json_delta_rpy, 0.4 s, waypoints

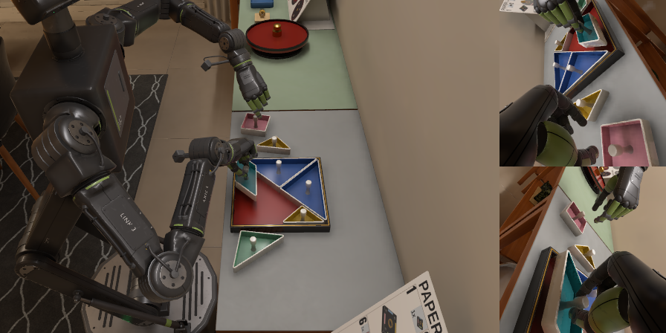R 390 -26 78, 36 2 -93, 30 94 14, 5, tips 15 31 124, 16 58 126, 7 45 63, -10 43 56, -22 42 51. L 444 217 89, 32 4 -95, -14 99 0, 17, tips 15 -24 124, 15 -69 125, 6 -43 74, -10 -40 66, -22 -39 60. Base. Camera 369 -861 912, 3 71 -70, 100 -7 -3

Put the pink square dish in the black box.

{"right": {"position": {"x": -0.2, "y": 0.0, "z": 0.9}, "grip": 0.00, "thumb": {"thumb_x": 0.5, "thumb_y": 8.8, "thumb_z": -2.8}, "index": {"index_x": 1.0, "index_y": -9.0, "index_z": -2.9}, "middle": {"middle_x": 0.0, "middle_y": 0.0, "middle_z": -0.1}, "ring": {"ring_x": -0.1, "ring_y": 0.2, "ring_z": -0.3}, "little": {"little_x": 0.4, "little_y": -0.4, "little_z": 0.6}}, "left": {"position": {"x": -4.8, "y": 24.3, "z": -12.1}, "rotation": {"roll": -0.1, "pitch": 0.4, "yaw": 5.1}, "thumb": {"thumb_x": -0.4, "thumb_y": -0.3, "thumb_z": 0.2}, "index": {"index_x": -0.3, "index_y": -0.1, "index_z": 0.4}, "middle": {"middle_x": 0.0, "middle_y": -0.1, "middle_z": 0.2}, "ring": {"ring_x": 0.0, "ring_y": 0.0, "ring_z": 0.2}, "little": {"little_x": 0.2, "little_y": 0.0, "little_z": 0.0}}, "base": {"forward": 0.0, "left": 0.2, "turn_left": 0.0}}
